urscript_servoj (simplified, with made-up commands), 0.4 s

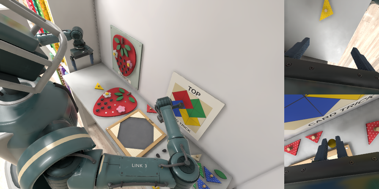R joints 82 44 -93 97 -115 73 -112, 548 -211 64, 34 -5 -94, -18 -98 -1, 22. L joints 64 82 -54 114 91 -101 -55, 370 403 172, 0 1 -100, -100 -9 0, 110. Torso joints 381. Base. Camera 79 -434 742, 52 49 -70, 75 -66 9
right: servoj([1.4365, 0.7599, -1.6283, 1.6898, -2.0143, 1.2818, -1.9527])
right: rq_move(205)
left: servoj([1.1234, 1.4380, -0.9403, 1.9850, 1.5881, -1.7672, -0.9513])
left: rq_move(0)
set_torso([0.381])
set_base([0.000, 0.000, 0.0000])

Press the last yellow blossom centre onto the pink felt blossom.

right: servoj([1.4321, 0.5790, -1.6312, 1.8190, -2.0699, 1.4185, -1.6663])
right: rq_move(211)
